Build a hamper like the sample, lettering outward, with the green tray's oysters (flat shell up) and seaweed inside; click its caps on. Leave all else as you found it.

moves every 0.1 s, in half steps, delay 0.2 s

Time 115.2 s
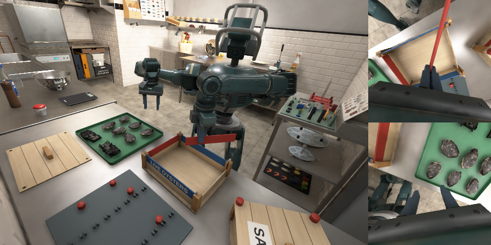C531 R463601446500600500400500506052e439568514 L519596377500600499508499400003e592545398

L510508503500568500500
L512508502500568500500
L516506500500568500500
L518506501502570500500
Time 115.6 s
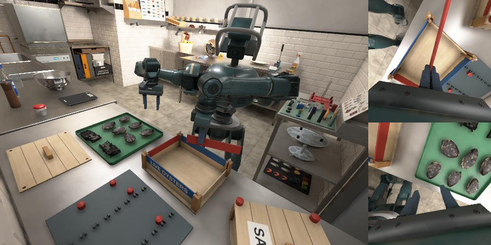C531 R463601446500600500400500506052e439568514 L521598377500600499459499409003e595547396

L523508497500570498500e524502491
L525508494500568498500
L526506492500568500500
L528508490502568500500
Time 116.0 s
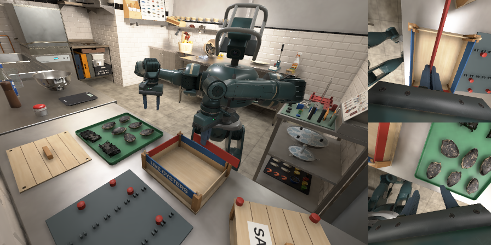C531 R463601446500600500400500506052e439568514 L525600377500600499420499440003e600548394

L530508486500570500500
L531508482500570500500
L529508480500568498500
L530508476500568498500
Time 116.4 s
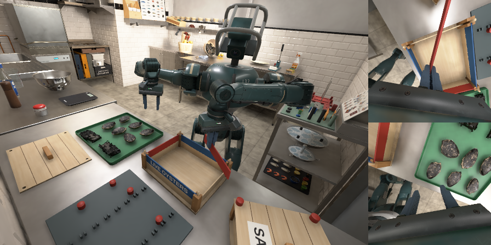C531 R463601446500600500400500506052e439568514 L531601375499600499401499487003e606550391

L531508472500570500500
L529508470500568500500
L525508469500564500500
L521510471500558500500
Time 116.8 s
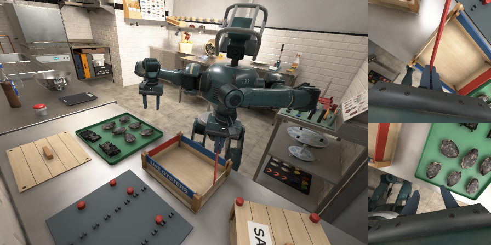C531 R463601446500600500400500506052e439568514 L537603369499600500407499536003e611553390

L515518478500540500500
L508524489500520500500
L503520496
L500508500500502500500
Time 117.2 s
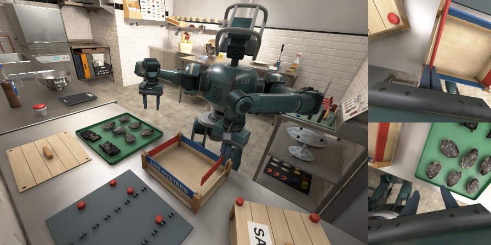C531 R463601446500600500400500506052e439568514 L541606364499600500425499566003e613556389

L500500500
hold
hold
L502504502
L504510503
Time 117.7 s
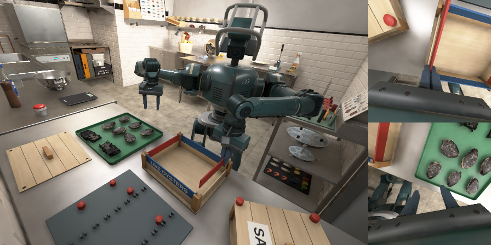C531 R463601446500600500400500506052e439568514 L541608363499600500426499567003e613557388

L504514503
L502514500
L502516500
L500520500
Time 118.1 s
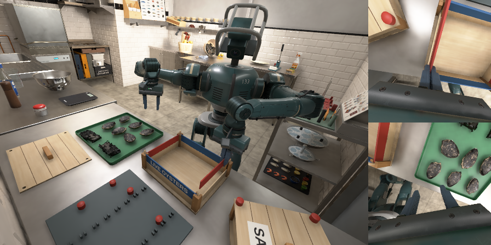C531 R463601446500600500400500506052e439568514 L542610364499600500426499567003e614558388

L500522500
L500524500
L500522500
L500520500
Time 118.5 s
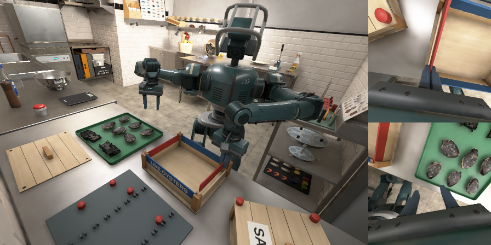C531 R463601446500600500400500506052e439568514 L542614364499600500426499567003e614560388

L500512500
hold
L500500500
hold
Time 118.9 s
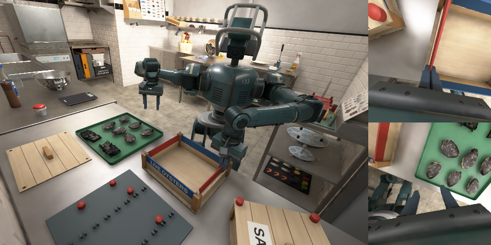C531 R463601446500600500400500506052e439568514 L542617364499600500426499567003e614562388

hold
L500504500
L500508500
L500512500
L500510500
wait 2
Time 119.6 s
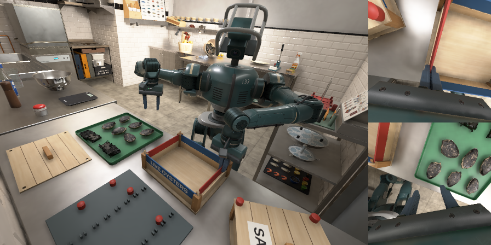C531 R463601446500600500400500506052e439568514 L542619364499600500426499567003e614563387

hold
L500510500
L500518500
L500520500
L500516500
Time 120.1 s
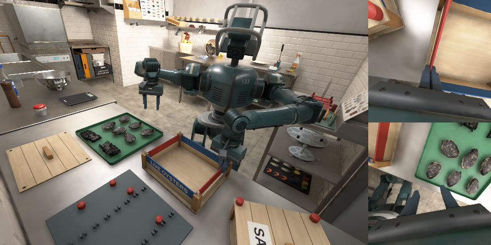C531 R463601446500600500400500506052e439568514 L542621364499600500426499567003e614564387

L500514500
L500512500
L500508500
hold
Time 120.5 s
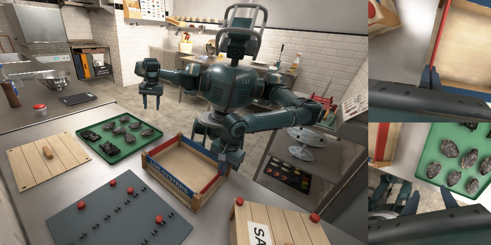C531 R463601446500600500400500506052e439568514 L542624364499600500426499567003e614565387

hold
L500504500500500500511
hold
hold
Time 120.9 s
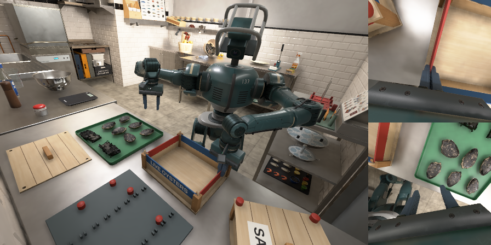C531 R463601446500600500400500506052e439568514 L542624364499600500426499567003e614565387

hold
hold
hold
R498502500500500500503 L500496500
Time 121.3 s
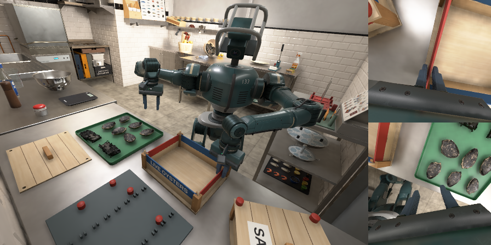C531 R463601446500600500400500506052e439568514 L542625364499600500426499567014e614566387

R488506498500506500500 L500482500
R472514496500514500505 L502464500
R453524493500522500500 L519446507498492500500e520464501
R439530491500528500506 L538438514498482500500e542456502
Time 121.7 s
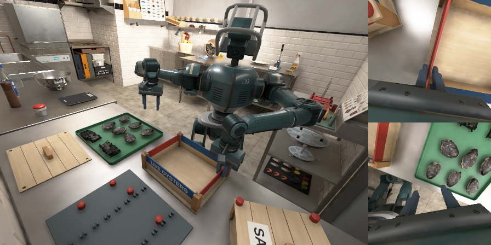C531 R462602446500600500400500508059e440568515 L542622364499600500426499567014e614564387

R433534490500532500500 L559452521500470500500
R429536487500534500505 L573470525502464500500
R427536487498534500500 L579480528502462500500
R427536489498534502506 L580482531500460500500
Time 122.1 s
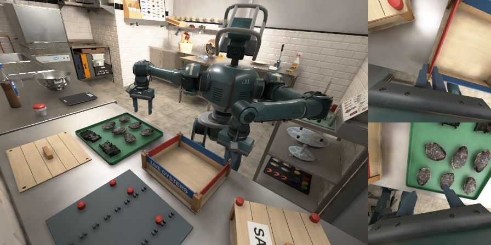C531 R449609444500600501404500529070e441567518 L551612367499600499416500555014e627557388

R429538489500534502500 L580484531500460498500
R429538487500534500505 L581482529502462498500
R429536487500532500500 L579484528502462500500
R435532490500530502500 L579482528500462500500
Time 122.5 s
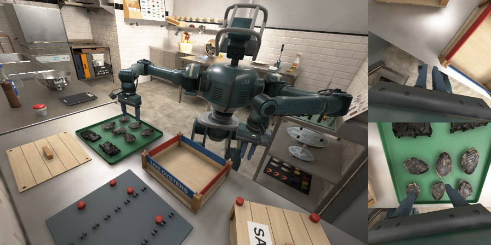C531 R433617442500600500415500552081e440566516 L569608373500600499404500529014e645554391

R451524492500524502500 L580482531500462500500e575486538
R466516495500516500500 L580482531502460500500
R483508495 L579484528502460500500
R494502499500502502503 L575484528502464498500
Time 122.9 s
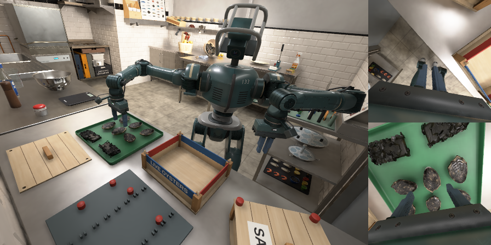C531 R421623441500600500427500568082e439566513 L586604379499600499400499501014e662552399

R500500500 L561486522500472498500
L544490515500480500500
L523496508500488500500
hold
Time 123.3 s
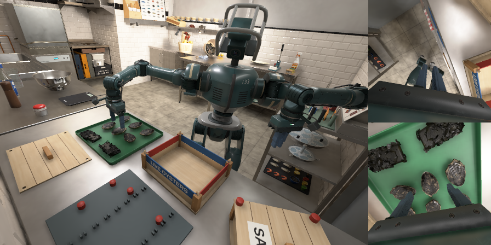C531 R419624440500600500428499569085e439566513 L600601384499600499403499477014e673553407

hold
hold
hold
hold
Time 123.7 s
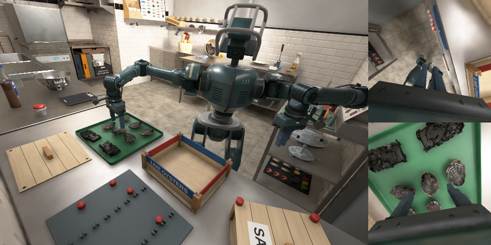C531 R419624440499600500428499569085e439566513 L602601384499600499404499473014e674553407

R500518500498500500489
R500536502498498500485e500508502
R500546502
R500548498500498500500
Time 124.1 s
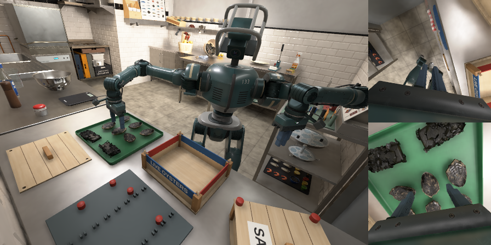C531 R419628441500600500428500569072e439567513 L602601384499600499404499473014e674553407

R500546500
R500538500
R500522500 L500500502
hold
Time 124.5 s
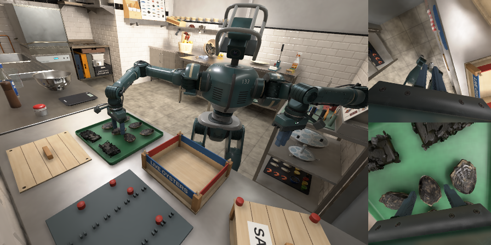C531 R419637441499600500427500568070e439567512 L602601384499600499404499473014e674553407

hold
R502498500500500498480
hold
R500500500500500500500
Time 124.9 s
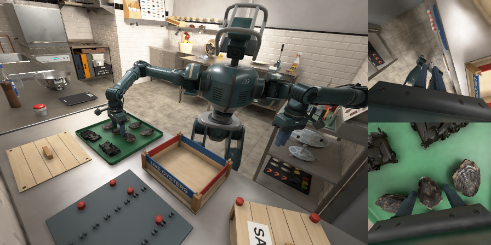C531 R419638441500600500427500568068e438567512 L602601384499600499404499473014e674553407

hold
hold
hold
R500500500500500500494
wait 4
R498484500
R500464500
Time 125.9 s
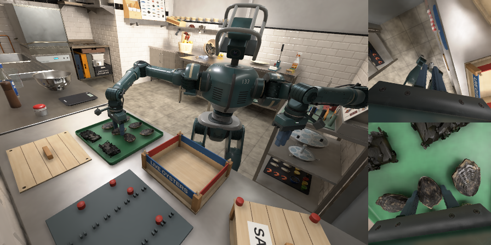C531 R420638441500600500427500568054e438567512 L602601384499600499404499473014e674553407

R502440498
R507424495
R518420487
R533426473
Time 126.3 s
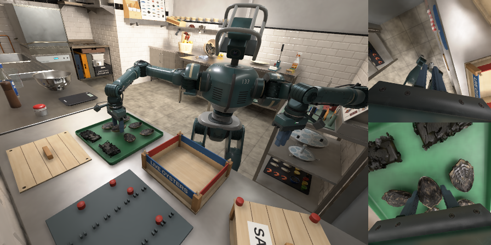C531 R420629440500600500427500568054e439567513 L602601384499600499404499473014e674553407

R551444455
R567462444
R577480435
R579492431
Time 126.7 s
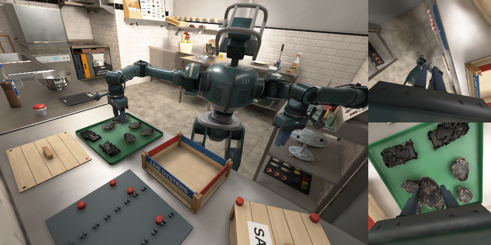C531 R428615433500600500427500568054e436568506 L602601384499600499404499473014e674553407

R581500432
R581500432
R581500432
R579498431e502508407
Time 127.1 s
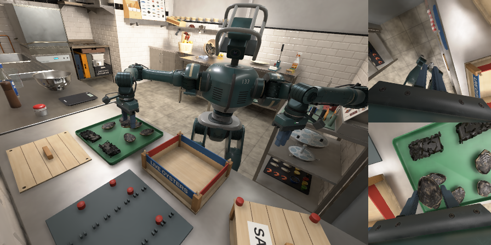C531 R445613418500600500427500568054e434571489 L602601384499600499404499473014e674553407

R579498431500498500500e508504406
R579498431e515502405
R581500432
R581500432
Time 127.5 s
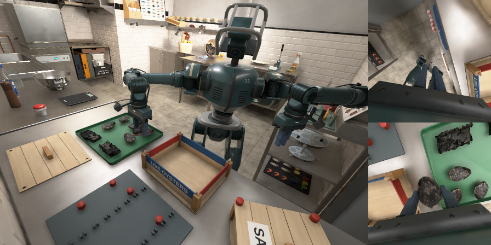C531 R461613403500600501426499568054e435572469 L602601384499600499404499473014e674553407

R581500432
R579500431
R579498431
R579498431
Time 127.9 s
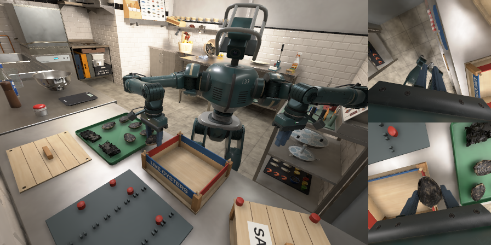C531 R478613388499600501426499568054e442573449 L602601384499600499404499473014e674553407

R577498435
R570498442
R551498455
R533500471
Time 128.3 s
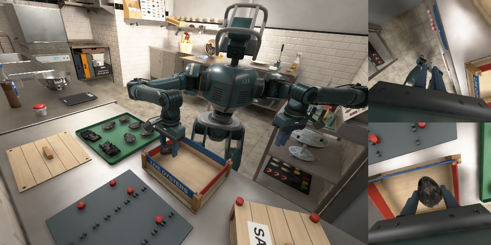C531 R494613374499600501426499568054e454573432 L602601384499600499404499473014e674553407

R516500486498500498500
hold
hold
hold
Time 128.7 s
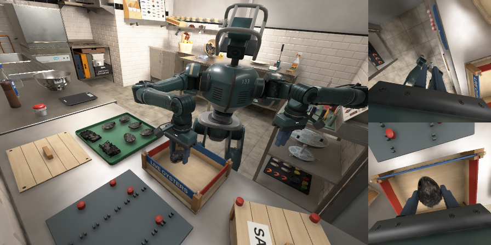C531 R501613368500600500426500568054e458573428 L602601384499600499404499473014e674553407

hold
R502512500
R502528500
R502546500
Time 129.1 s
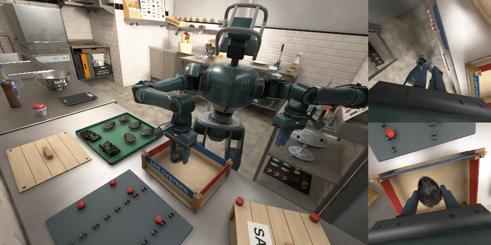C531 R501613368500600500426500568054e458573428 L602601384499600499404499473014e674553407

R502558500e497518504
R502566500
R500566500
R500558500
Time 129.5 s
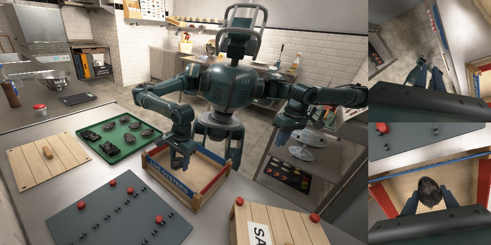C531 R501625368500600500426500568054e457578429 L602601384499600499404499473014e674553407

R500546500
R500532500
R500520500
R500510500
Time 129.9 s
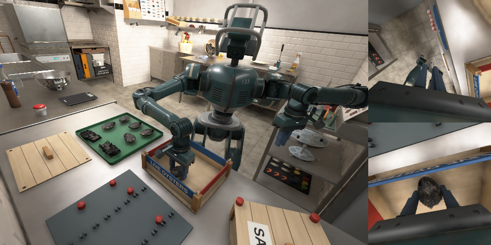C531 R501635368500600500426500568054e457582430 L602601384499600499404499473014e674553407

hold
hold
R500504500500498500510
R500504500500500500508
R500502500500500500500
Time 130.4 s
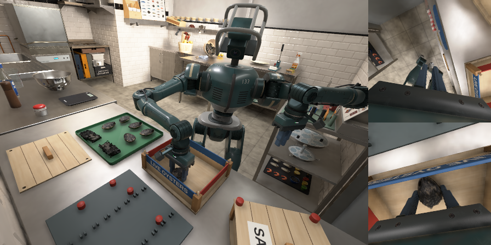C531 R501636368500600500426500568054e458583430 L602601384499600499404499473014e674553407

hold
hold
hold
R500484500
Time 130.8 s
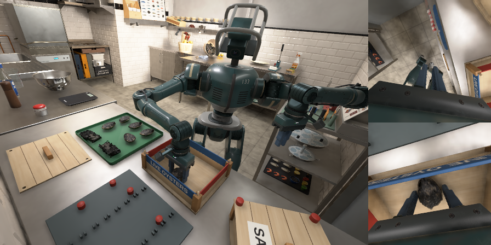C531 R501637369500600500426500567062e458583430 L602601384499600499404499473014e674553407

R500464502
R497440504
R492426511500500500503
R479430533500502500500
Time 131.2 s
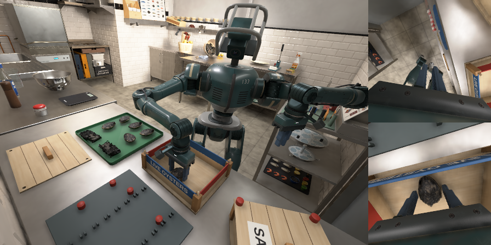C531 R501632369500600500426500567062e457580430 L602601384499600499404499473014e674553407

R465446557500504500500
R452470576500506500500
R445488585502506500505
R442500590502506500500
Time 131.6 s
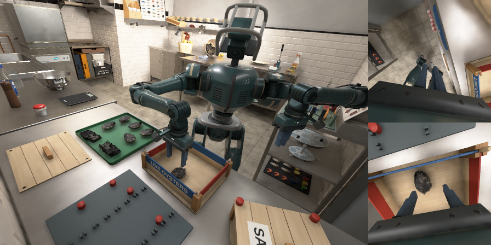C531 R496618377500600499427501569065e449575438 L602601384499600499404499473014e674553407

R441502592502506500503
R443502592
R443500592500504500503
R444502590500506500500
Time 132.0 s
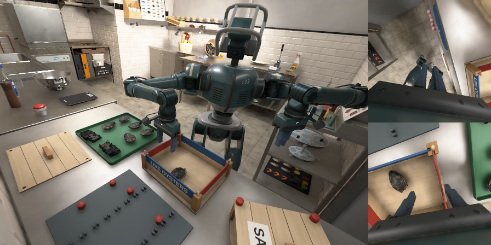C531 R484618396500600500430500572073e438575458 L602601384499600499404499473014e674553407

R442502590502506500503
R442500590502506500500
R444500590502506500503
R444500590502506500500
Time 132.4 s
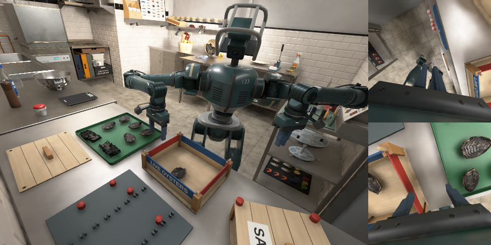C531 R472618416500600499433500574079e434572483 L602601384499600499404499473014e674553407

R444502587502506500500
R452510574e522484605
R463522557500504500500
R479530533
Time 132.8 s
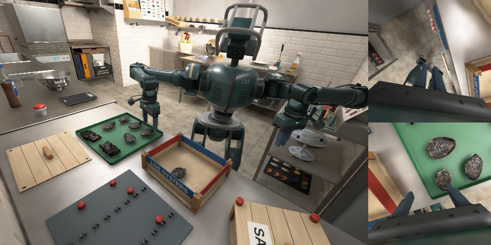C531 R461618435500600500437500577082e437567508 L602601384499600499404499473014e674553407

R492532515502502500503
R498520502502500500500
hold
hold
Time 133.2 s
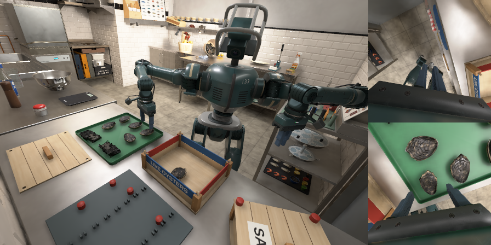C531 R457624441500600500438500578085e440566514 L602601384499600499404499473014e674553407

hold
R500500500
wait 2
R502516500500500500490
R502534498500502500486
R502546498
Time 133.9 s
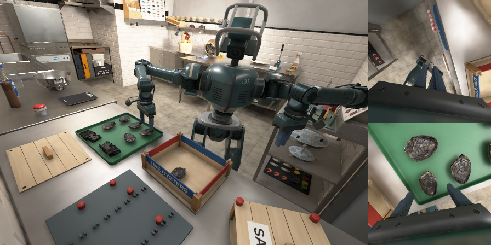C531 R457625441500600500438500578085e439566514 L602601384499600499404499473014e674553407

R502548498
R502544500
R500536500
R500520500498500500500
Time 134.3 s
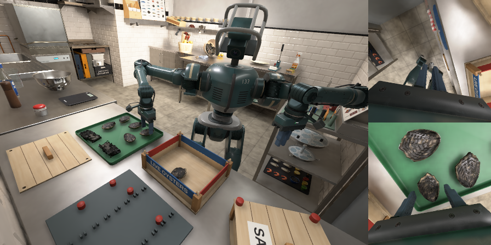C531 R457634441500600501438499579071e439566512 L602601384499600499404499473014e674553407

hold
R500500500
R500500500500500500479
hold
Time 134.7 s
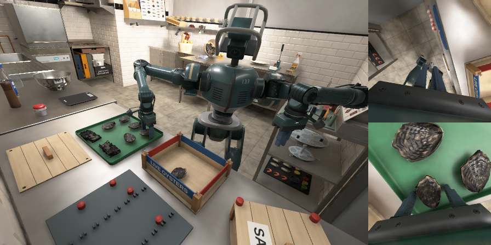C531 R457638441500600500438500579071e439566512 L602601384499600499404499473014e674553407

R500500500
hold
hold
hold
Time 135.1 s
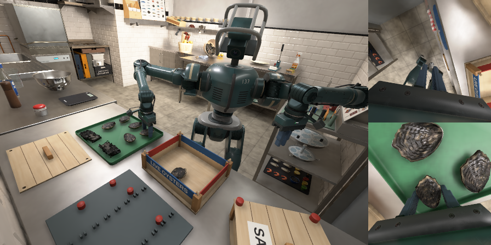C531 R457638441500600500438500579054e439566512 L602601384499600499404499473014e674553407

R500500500500500500494
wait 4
R500482500
R500460500
R502436498
R507420493
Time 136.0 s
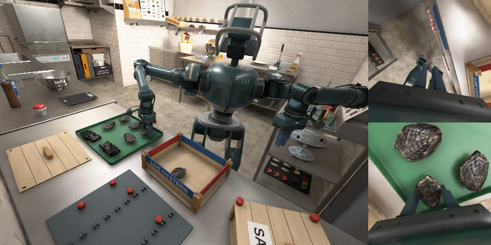C531 R457634441500600500438500579054e439565513 L602601384499600499404499473014e674553407

R521418481502498500500
R538426465502496500500
R559448448500494500500
R573468436500494500500
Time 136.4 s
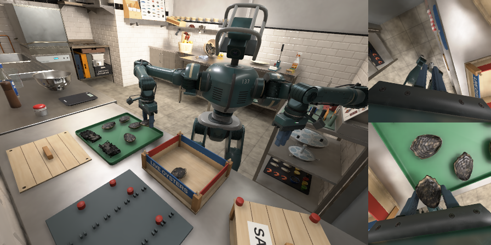C531 R462618437500600500437500578054e437567508 L602601384499600499404499473014e674553407

R582486430500494500500
R584494426500494500500e497518364 Le500502500
R584498426500494498500
R582498426498494500500
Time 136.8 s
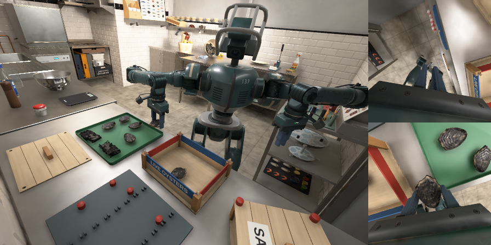C531 R478613422499600500434499575054e434571481 L602601384499600499404499473014e674553407

R584500426498494500500
R584500426500492500500
R584498426500492498500
R584498426498494498500
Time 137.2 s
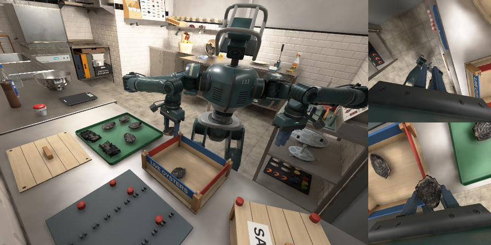C531 R495613406499600501430499572054e440574454 L602601384499600499404499473014e674553407

R580498429498494500500
R573500434498494500500
R556500450e549490445
R537500467498496500500e531490466
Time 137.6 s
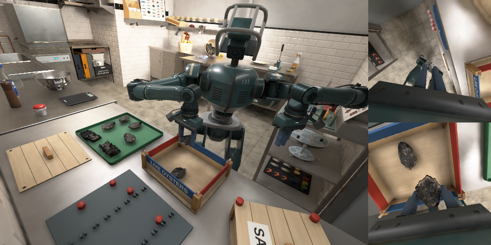C531 R512613391499600500427499569054e453574433 L602601384499600499404499473014e674553407

R517498484 Le498494500
Re505504497
hold
hold
